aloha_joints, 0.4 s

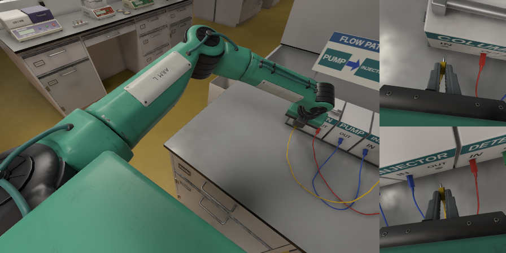R joints 104 48 -123 95 -106 53 -116, 702 -333 66, 41 -6 -91, -15 -99 -1, 10. L joints 96 4 -114 70 80 -59 68, 739 -48 64, 41 -3 -91, -9 -100 0, 10. Torso joints 584. Base. Camera 121 43 572, 54 38 -75, 57 -82 0
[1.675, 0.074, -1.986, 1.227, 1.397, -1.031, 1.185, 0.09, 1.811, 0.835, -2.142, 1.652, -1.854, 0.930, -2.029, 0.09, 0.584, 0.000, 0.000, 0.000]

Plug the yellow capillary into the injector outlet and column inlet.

[1.667, 0.064, -1.987, 1.212, 1.395, -1.027, 1.182, 0.00, 1.786, 0.823, -2.129, 1.616, -1.846, 0.907, -2.081, 0.00, 0.586, 0.000, 0.000, 0.000]
